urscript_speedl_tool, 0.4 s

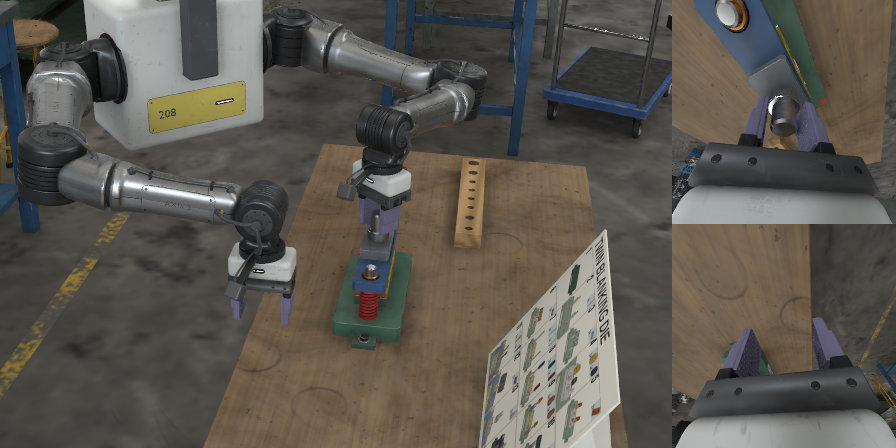R -89 874 1293, 0 100 0, -99 0 15, 64. L 98 841 1529, 0 100 0, -67 -1 74, 37. Base. Camera 1003, 1 49 87, 100 -3 0

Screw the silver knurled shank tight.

speedl(in_tool([0.000, 0.000, 0.000, 0.00, 0.00, 0.00]), a=5) # right
rq_move(82) # right
speedl(in_tool([0.000, 0.000, 0.000, 0.00, 0.00, 0.00]), a=5) # left
rq_move(254) # left
set_base([0.000, 0.000, 0.000])
